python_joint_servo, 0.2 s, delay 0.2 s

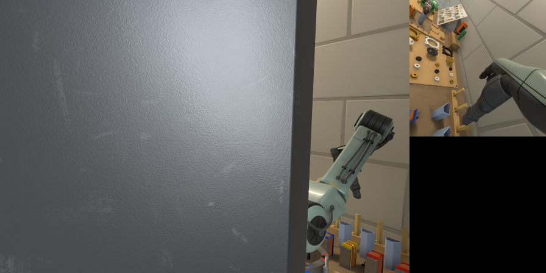R joints 61 40 90 34 -87 -48, 537 -545 208, 24 -23 -94, 96 -6 26, 77, tips 20 -9 149, 19 121 150, 8 52 90, -13 49 80. Torso joints 644. Base. Camera -324 -31 431, 99 -6 -9, -6 -100 1
arm.servo_j([1.061, 0.700, 1.573, 0.598, -1.523, -0.830])
arm.gripper.move(0.077)
arm.move_thumb(0.020, -0.009, 0.149)
arm.move_index(0.019, 0.121, 0.150)
arm.move_middle(0.008, 0.052, 0.090)
arm.move_ring(-0.013, 0.049, 0.080)
torso.move(0.644)
base.move(0.000, 0.000, 0.000)

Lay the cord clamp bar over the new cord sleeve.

arm.servo_j([1.180, 0.646, 1.469, 0.893, -1.561, -1.154])
arm.move_index(0.019, 0.122, 0.150)
base.move(0.000, 0.000, -0.001)
